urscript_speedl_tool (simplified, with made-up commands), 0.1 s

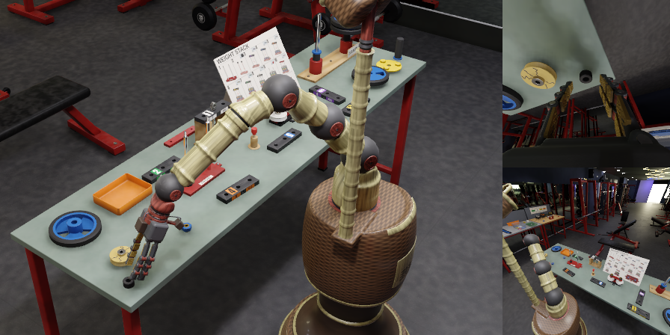R -332 1398 1502, -40 89 -21, 46 -1 -89, 59. Base. Camera 1463, 1 57 82, 100 -1 0

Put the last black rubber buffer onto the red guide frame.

speedl(in_tool([-0.004, -0.004, 0.041, -0.02, 0.02, -0.01]), a=5)
rq_move(142)
set_base([0.000, 0.000, 0.00])
